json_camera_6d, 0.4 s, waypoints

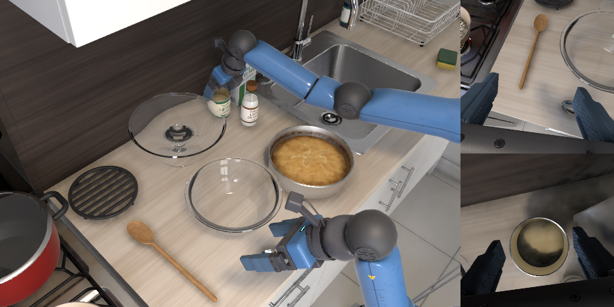R -36 -194 1316, -31 43 85, 71 -48 51, 86. L 63 174 802, -68 23 70, 56 -45 70, 94. Camera 896, 3 -70 -71
{"right": {"position": [-0.036, -0.194, 1.316], "rotation": [-0.627, -0.764, 0.153, 0.713, -0.484, 0.507], "gripper": 0.086}, "left": {"position": [0.063, 0.174, 0.802], "rotation": [-0.468, -0.866, -0.176, 0.563, -0.446, 0.696], "gripper": 0.094}}

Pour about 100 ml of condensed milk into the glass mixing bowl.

{"right": {"position": [-0.039, -0.164, 1.347], "rotation": [-0.623, -0.768, 0.151, 0.716, -0.481, 0.507], "gripper": 0.086}, "left": {"position": [0.063, 0.174, 0.803], "rotation": [-0.468, -0.866, -0.176, 0.563, -0.446, 0.696], "gripper": 0.094}}
